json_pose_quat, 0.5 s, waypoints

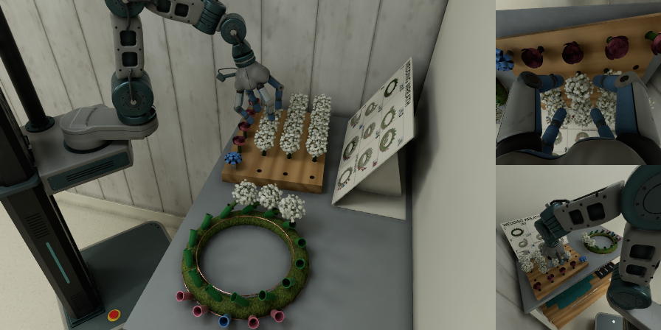R 538 -253 137, 21 -27 -94, 97 -6 23, 76, tips 0 -47 158, 47 0 157, 0 47 157, -47 0 157. Base. Camera -19 -1117 796, 38 66 -65, 86 -51 -2
{"arm": {"position": [0.538, -0.253, 0.137], "rotation": [0.172, 0.727, 0.665, -0.013], "gripper": 0.076, "thumb": [0.000, -0.047, 0.158], "index": [0.047, 0.000, 0.157], "middle": [0.000, 0.047, 0.157], "ring": [-0.047, 0.000, 0.157]}, "base": [0.000, 0.000, 0.000]}

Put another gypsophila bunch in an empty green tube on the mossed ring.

{"arm": {"position": [0.539, -0.254, 0.135], "rotation": [0.172, 0.727, 0.665, -0.008], "index": [0.048, 0.000, 0.157], "middle": [0.000, 0.048, 0.157], "ring": [-0.048, 0.000, 0.157]}}
